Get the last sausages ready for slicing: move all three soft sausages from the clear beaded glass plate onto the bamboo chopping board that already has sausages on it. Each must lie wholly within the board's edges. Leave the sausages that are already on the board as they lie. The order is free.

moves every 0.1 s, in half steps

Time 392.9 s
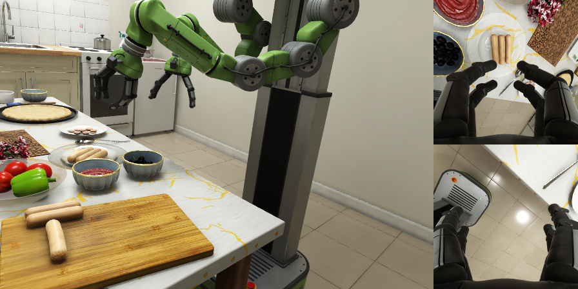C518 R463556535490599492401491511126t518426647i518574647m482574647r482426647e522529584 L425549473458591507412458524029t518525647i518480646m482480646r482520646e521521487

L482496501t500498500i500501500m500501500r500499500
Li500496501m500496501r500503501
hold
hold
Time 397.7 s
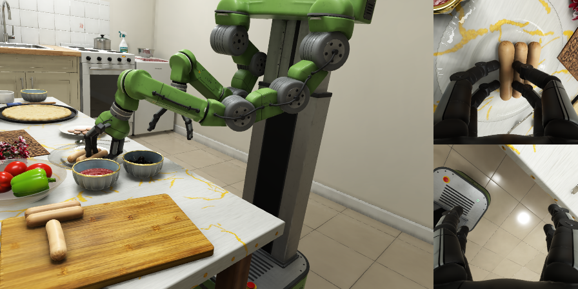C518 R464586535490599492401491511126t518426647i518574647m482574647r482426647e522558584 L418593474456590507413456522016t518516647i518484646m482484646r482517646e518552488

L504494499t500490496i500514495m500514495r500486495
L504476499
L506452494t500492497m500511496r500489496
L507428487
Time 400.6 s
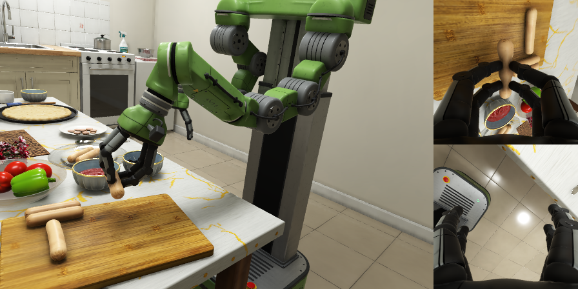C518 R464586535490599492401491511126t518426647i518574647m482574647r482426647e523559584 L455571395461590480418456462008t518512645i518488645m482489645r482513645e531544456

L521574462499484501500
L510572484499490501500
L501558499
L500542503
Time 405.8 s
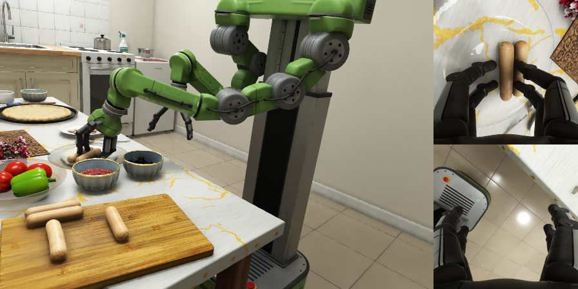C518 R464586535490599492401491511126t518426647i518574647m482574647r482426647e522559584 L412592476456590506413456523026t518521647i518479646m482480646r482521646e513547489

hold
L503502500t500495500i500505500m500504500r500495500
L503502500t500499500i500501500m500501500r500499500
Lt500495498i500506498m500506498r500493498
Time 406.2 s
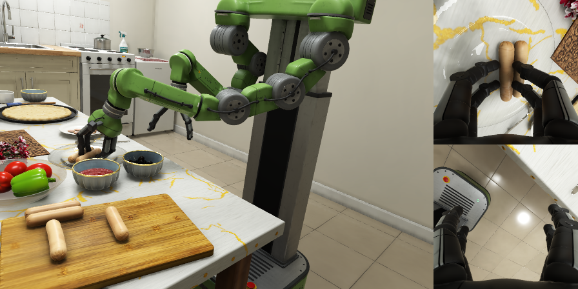C518 R464586535490599492401491511126t518426647i518574647m482574647r482426647e522559584 L412592476456590506413456523019t518517647i518483647m482483646r482518647e514548489

L503500500t500492497i500512496m500512496r500488496
L503484500t500490496i500514495m500514495r500486495
L503464497
L506440492r500489496
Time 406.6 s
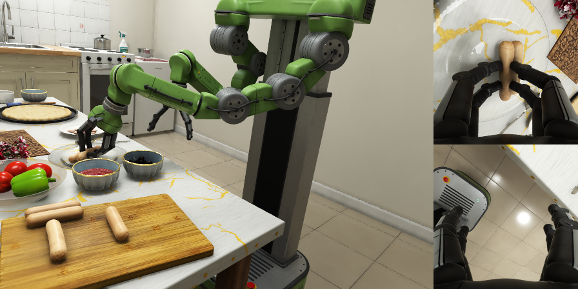C518 R463586535491599492401491511126t518426647i518574647m482574647r482426647e522559584 L412590475456590506413456523010t518513645i518488645m482488645r482513645e513547488

L511426486t500493498
L517426477
L520440475i500510496m500510496
L514466483m500511496r500490496
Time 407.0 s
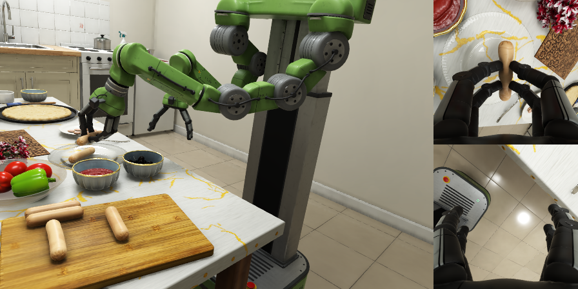C518 R464586535490599492401491511126t518426647i518574647m482574647r482426647e522558584 L415576471456590506413456523009t518512645i518488645m482488645r482513645e513543486

L507486493r500489496
Lt500493497
hold
Lt500494498i500509497m500510497r500491497
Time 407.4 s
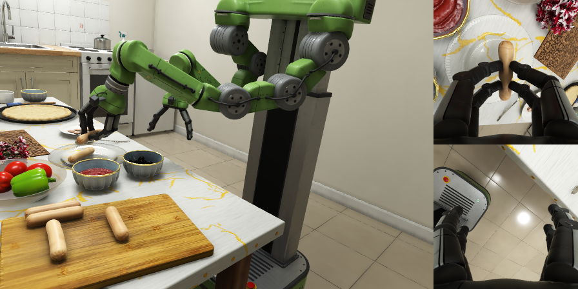C518 R463586535491599492401491511126t518426647i518574647m482574647r482426647e522559584 L415574470456590506413456523008t518512645i518488645m482488645r482512645e513543486

L504496499i500508497m500509497r500492497
L517482480500494500500t500495498m500508497
L531470458500490500500t500496499i500507498m500507498r500493498
L547470434500484500500t500497499i500504499m500505498r500495499
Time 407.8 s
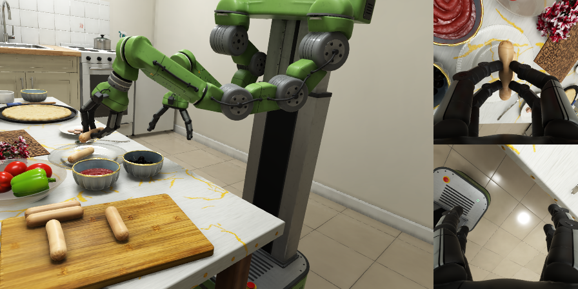C518 R463586535491599492401491511126t518426647i518574647m482574647r482426647e522558584 L419570464456590504412456519009t518513646i518488646m482488646r482513646e515543484

L558476420500482500500t500498499i500503499m500503498r500497499
L563486413500478500500t500498499i500503499m500503499r500497499
L564492411501476499500i500502499m500503499r500497499
L564498411501474499500m500503499r500497499
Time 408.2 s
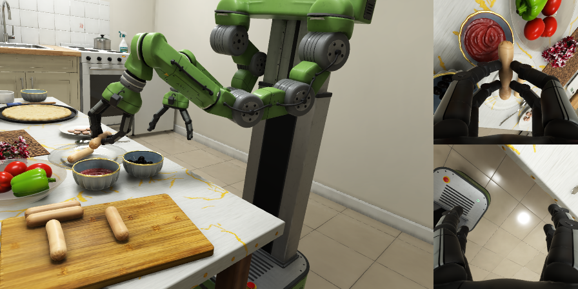C518 R464586535491599492401491511126t518426647i518574647m482574647r482426647e522559584 L432568446456590497410456504012t518514646i518486646m482486647r482514646e521546478

L563498410501474499500t500498500
L564498411501472499500
L563496413500472500500i500505499m500505499r500496499
L563500413500472500500t500497499i500504499m500504499
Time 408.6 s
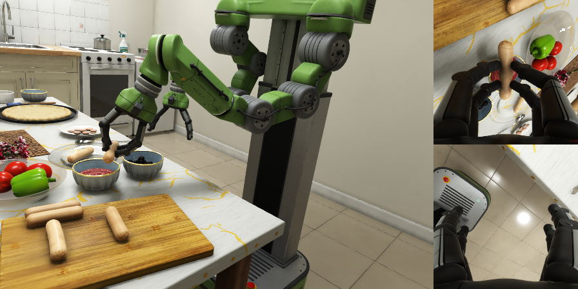C518 R464586535491599492401491511126t518426647i518574647m482574647r482426647e522559584 L443568429457590490411456488013t518514647i518485646m482486647r482515647e528548471

L561500411500472500500t500498499i500503499r500497499
L563498413500472500500m500503499
L563498413499474499500r500497499
L561506414500476497500r500498499
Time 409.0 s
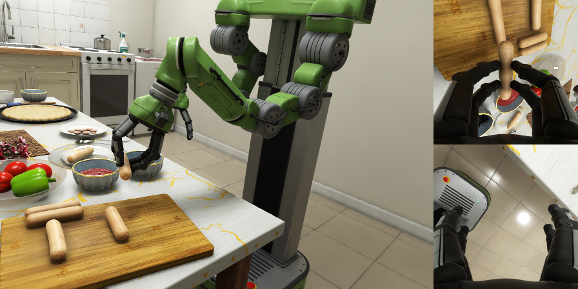C518 R464586535490599492401491511126t518426647i518574647m482574647r482426647e522559584 L457568408460590481416456469013t518514647i518485647m482485647r482515647e533548465

L558518417501476499500i500502499
L550542431500478500500m500502499
L538564448499480501500
L523574472500486500500
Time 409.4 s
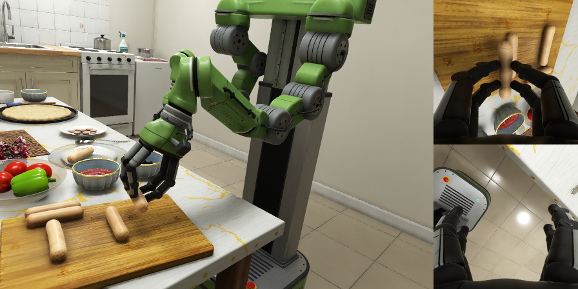C518 R464586535490599492401491511126t518426647i518574647m482574647r482426647e522559584 L467579394464590477421457456014t518514647i518484647m482485647r482516647e538551460

L511568489500492500500
L504554499m500503499r500497499
L501538501i500504499m500504499r500496499
L500518503
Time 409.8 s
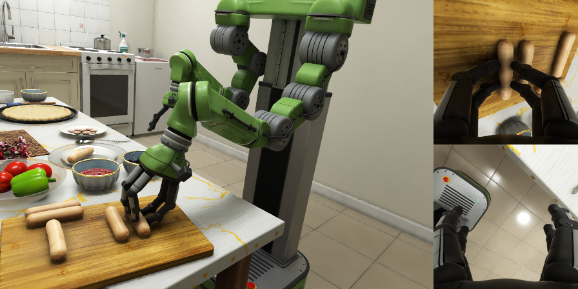C518 R464586535490599492401491511126t518426647i518574647m482574647r482426647e522559584 L467589393464590476422457454014t518514647i518484647m482485647r482515647e540556461

L500506503
hold
Lr500497499
Lm500503499
L501498501t500500499i500501500m500500499r500499500
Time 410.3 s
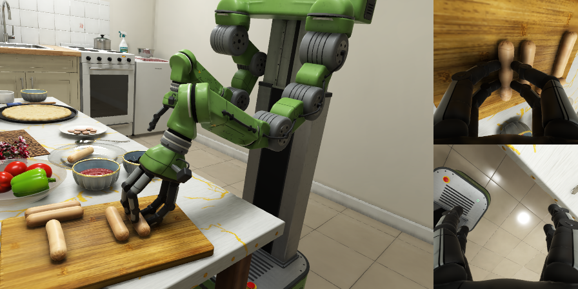C518 R464586535490599492401491511126t518426647i518574647m482574647r482426647e522559584 L467589393464590476422457454014t518514647i518485647m482485647r482516647e540556462

L501496501t500504500i500496500m500496500r500503500
L501494501t500507500i500494500m500493500r500506500
L501490501t500506500i500494500m500494500r500506499
L506470506
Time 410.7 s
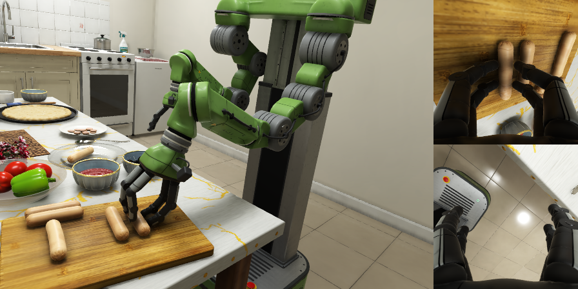C518 R464586535490599492401491511126t518426647i518574647m482574647r482426647e522559584 L467588393464590476422457454025t518521647i518480647m482480647r482520647e540556462

L508448511r500502500
L506424525499506501500
L497414542499512499500
L477426565499518499500
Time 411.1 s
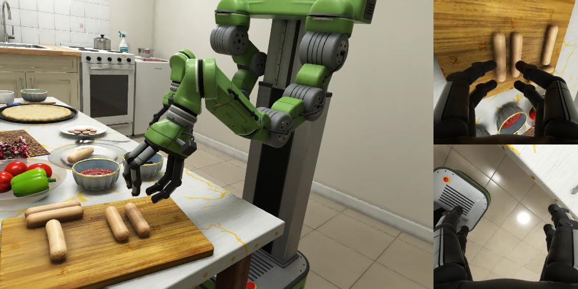C518 R464586535490599492401491511126t518426647i518574647m482574647r482426647e522558584 L468577396463590476421456457028t518522647i518478647m482478647r482522647e539553462

L457448582499520499500
L442474592499522499500
L436490594500524497500
L433498594499526499500
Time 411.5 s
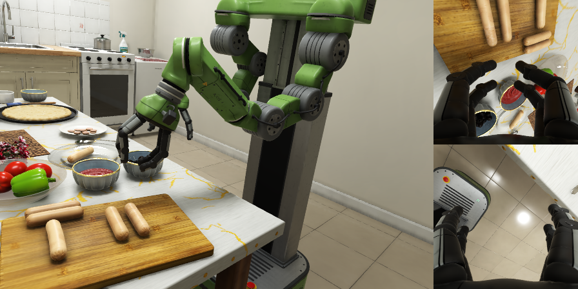C518 R464586535490599492401491511126t518426647i518574647m482574647r482426647e522558584 L457568416461590481414457472028t518522647i518478647m482478647r482522647e534551469

L434498593499526499500
L436498594499528499500
L437498593497528500500
L436500592499528501500
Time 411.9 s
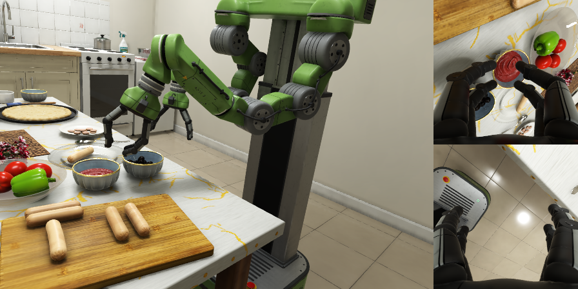C518 R464586535490599492401491511126t518426647i518574647m482574647r482426647e522559584 L443568436459590487410458490028t518522647i518478647m482478647r482522647e528550476

L434498593499526501500
L434498593499526501500
L436498592497526500500
L436500592497526500500
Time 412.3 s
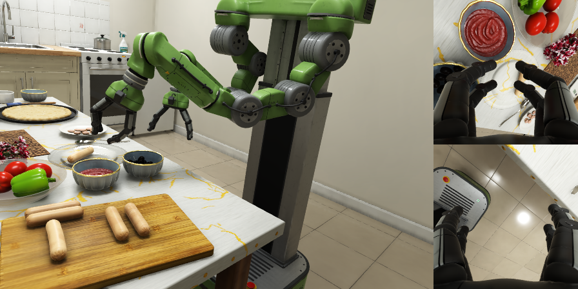C518 R464586535490599492401491511126t518426647i518574647m482574647r482426647e522559584 L429568456458590494410458508028t518522647i518478647m482478647r482522647e520546482

L436504592499524501500
L437516585499520501500
L443530570499518501500
L459544546500514503500
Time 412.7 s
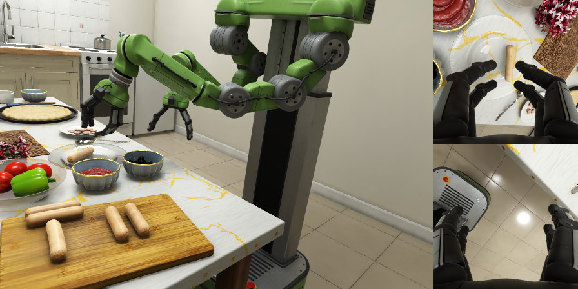C518 R464586535490599492401491511126t518426647i518574647m482574647r482426647e522559584 L415572474458591499412459523028t518522647i518478647m482478647r482522647e513542489

L474550522500510503500
L489534506500506503500
L499512499
hold
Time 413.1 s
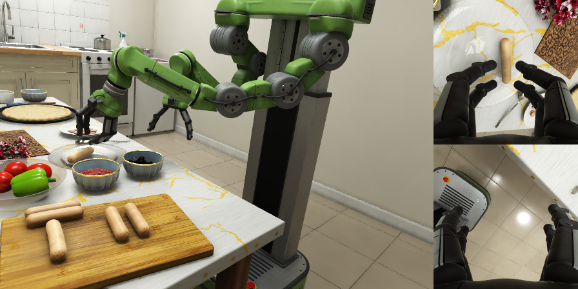C518 R463586535490599492401491511126t518426647i518574647m482574647r482426647e522559584 L411579477457590501413458527028t518522647i518478647m482478647r482522647e512543490

hold
hold
hold
L493520499
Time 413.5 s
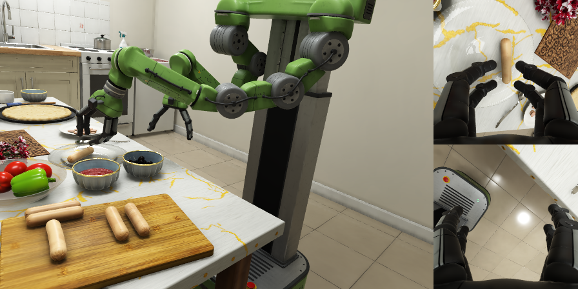C518 R464586535491599492401491511126t518426647i518574647m482574647r482426647e522559584 L411579477456590501414458527028t518522647i518478647m482478647r482522647e512543490

L482542498
L477552500501498501500
L477546500
L483536500
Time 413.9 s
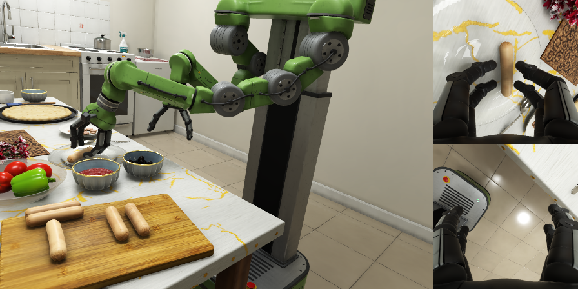C518 R463586535490599492401491511126t518426647i518574647m482574647r482426647e522559584 L406590477457590502413458526028t518522647i518478647m482478647r482522647e509542490

L490524501
L496512501
hold
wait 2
L503502500t500495500i500506500m500504501r500495500
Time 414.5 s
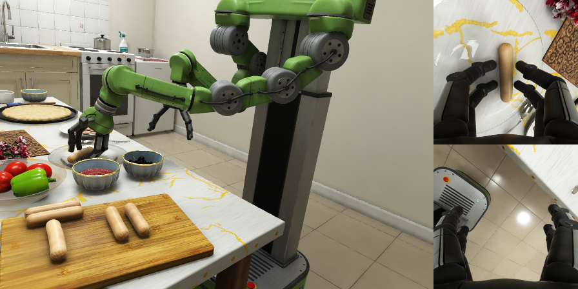C518 R464586535490599492401491511126t518426647i518574647m482574647r482426647e522559584 L405592477456590502413457526028t518522647i518478647m482479646r482522647e508541490

hold
L501502499t500495500m500504501r500495500
L501502499t500499500i500502499m500501500r500498499
Lt500496499i500507498m500506498r500493498
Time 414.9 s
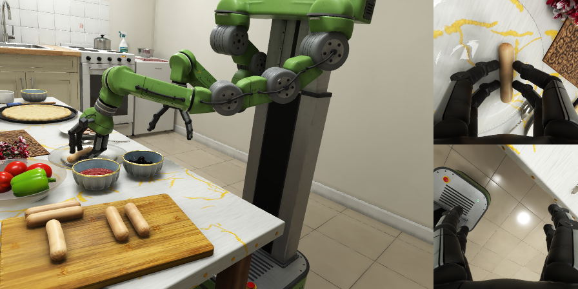C518 R464586535490599492401491511126t518426647i518574647m482574647r482426647e522559584 L405592477456590502413457526018t518517647i518483647m482484647r482519647e508542490

L504498499t500492497i500512496m500511496r500487496
L503484500t500490496i500514495m500513495r500485495
L504464499
L509440494t500492498i500511496m500511496r500488496
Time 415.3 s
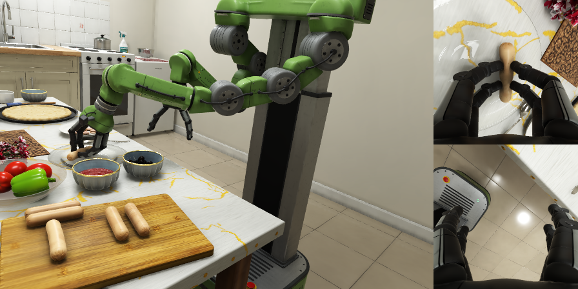C518 R463586535491599492401491511126t518426647i518574647m482574647r482426647e522559584 L405589476456590502413457526009t518513645i518489645m482488645r482513646e508541490

L516426487t500493498r500489496
L521426479
L523440475
L517466483t500495498i500508497m500508497r500492497
